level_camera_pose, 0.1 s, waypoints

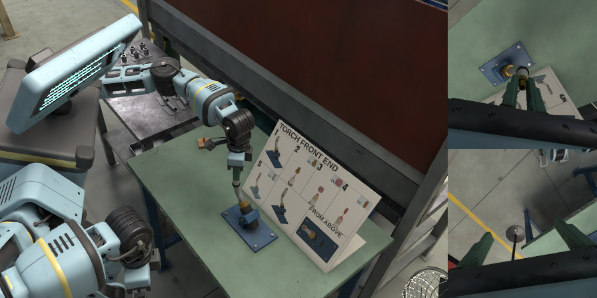R -174 804 406, 0 100 0, -17 0 99, 110. L 44 894 820, 0 100 -1, 15 1 99, 15. Base. Camera 1090, 0 69 72, 100 0 0
R457701351500600500483500599110 L511724455500600499515501599015 B500500500

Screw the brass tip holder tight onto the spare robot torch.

R457701352 L511724455500600499530501595000 B500499500
